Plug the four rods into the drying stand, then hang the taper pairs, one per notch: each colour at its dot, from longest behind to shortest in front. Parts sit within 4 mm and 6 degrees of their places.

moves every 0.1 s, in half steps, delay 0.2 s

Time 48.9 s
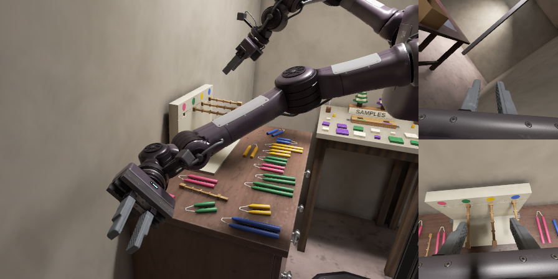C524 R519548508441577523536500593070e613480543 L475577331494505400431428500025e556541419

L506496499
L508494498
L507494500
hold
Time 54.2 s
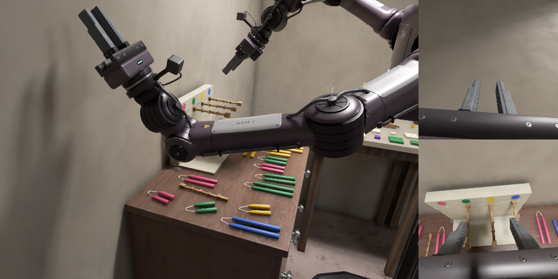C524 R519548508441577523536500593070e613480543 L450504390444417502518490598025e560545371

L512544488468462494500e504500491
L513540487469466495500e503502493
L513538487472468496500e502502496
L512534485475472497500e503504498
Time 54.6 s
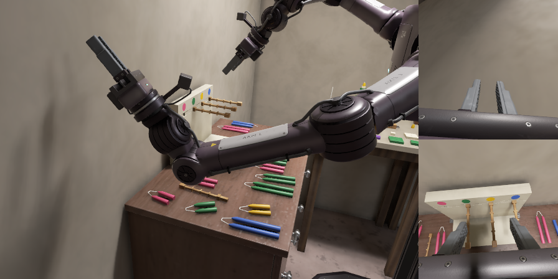C524 R519548508441577523536500593070e613480543 L451515387438422505487517598025e562544367

L511528487479476496500e502502499
L510524489482480497500
L511518491485484498500
L509514492489488497500
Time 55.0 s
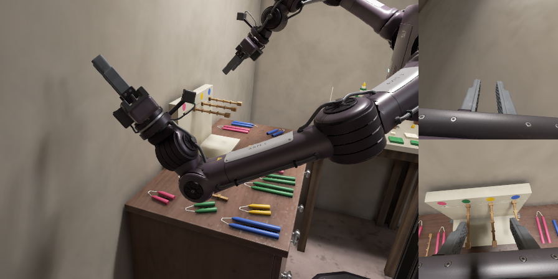C524 R519548508441577523536500593070e613480543 L453523384435424506469534589025e563544364

L507508496493492500500
L507504500496496500500
hold
hold
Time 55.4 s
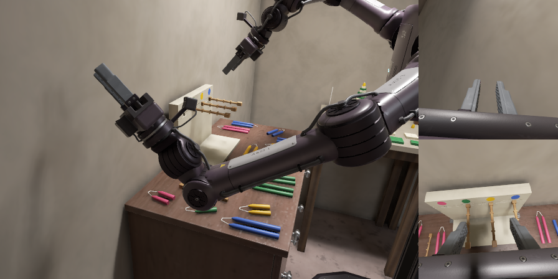C524 R519548508441577523536500593070e613480543 L454526382434426507462541583025e564544362

L505496501500500500500
hold
R505502501500500500483 L504496502499500498500
R522524494 L504504507491500489500
R541552487500500496500 L507516515484502477500
R563574487494500487500 L512534523476504461500
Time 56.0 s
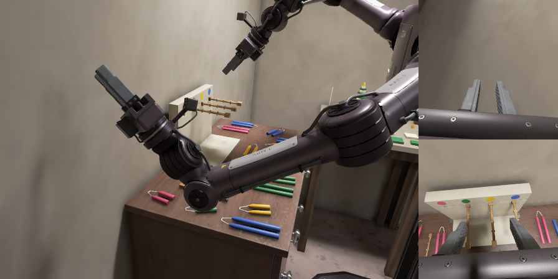C524 R519548508441577523536500593070e613480543 L454527383433426507462542582025e564544362

R576586491491500477500 L517550532469504449500
R586592499489500471500 L524562539468508440500
R591596507488500470500e504536526 L528574546471510433500
R594596515486500466500e512534530 L533580550477508432500
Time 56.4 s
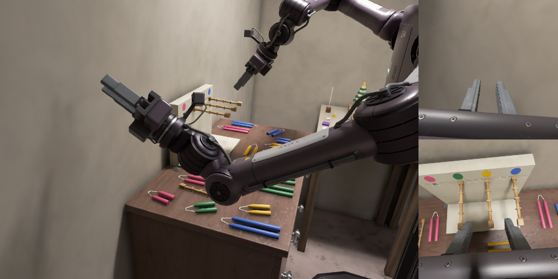C524 R531564506448583520536500593053e612485547 L455534387416449519478564574025e573533345

R597592520486500466500e514542534 L536580551484506432500
R597588528486500466500e520542537 L538578547490502434500
R597588532486500466500e525542536 L542578545492500437500
R597584537485500464500e526546535 L544578546495496438500
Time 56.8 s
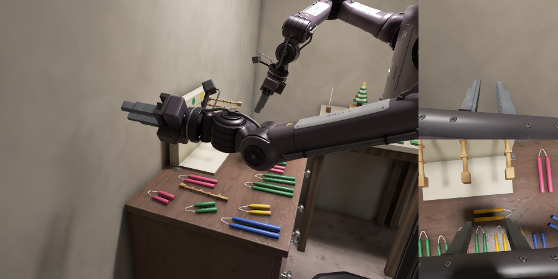C524 R551585508470595512536500593053e615494554 L462552397404500529518576562025e584522334

R595582540487500463500 L544576546497494438500
R582574539487500468500 L547578546500490439500
R565564533488500470500 L550582547499486437500e435502547
R540540520492500479500 L555584551500484434500
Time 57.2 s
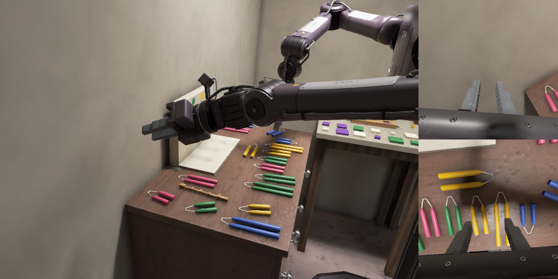C524 R572604516496600502536500593053e621503562 L471569407414544526550562561025e583520335

L558586553503478432500
L567590555504474430500
L570590558501470429500
R503498501 L570588558498468428500
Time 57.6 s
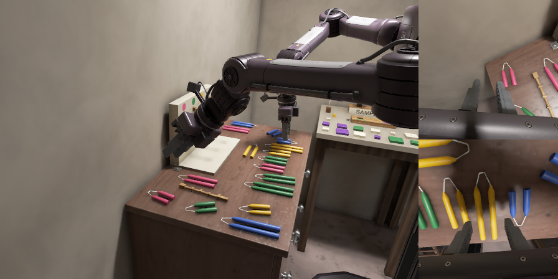C524 R581613520512599496536500593053e623508564 L482587418441579518565532569025e569522346

L568588557498466428500
L555570544496472439500e456508623
L539548525495480454500e468492609
L519520512496488474500e484492573
